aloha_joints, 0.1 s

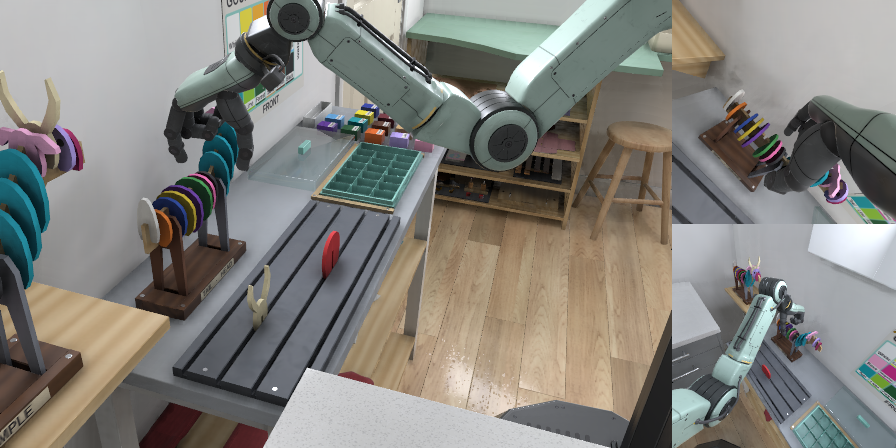R joints -22 35 92 -15 -90 6, 732 212 196, 6 -14 -99, 99 14 4, 50, tips 20 9 149, 19 103 150, 8 52 90, -13 48 80. Torso joints 659. Base. Camera 343 1002 580, 21 -84 -50, -97 -26 3
[-0.379, 0.609, 1.607, -0.263, -1.563, 0.107, 0.43, 0.020, 0.009, 0.149, 0.019, 0.103, 0.150, 0.008, 0.052, 0.090, -0.013, 0.048, 0.080, 0.659, 0.000, 0.000, 0.000]

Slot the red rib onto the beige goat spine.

[-0.344, 0.547, 1.722, -0.135, -1.595, -0.058, 0.43, 0.020, 0.009, 0.149, 0.019, 0.103, 0.150, 0.008, 0.052, 0.090, -0.013, 0.048, 0.080, 0.659, 0.000, 0.000, 0.000]
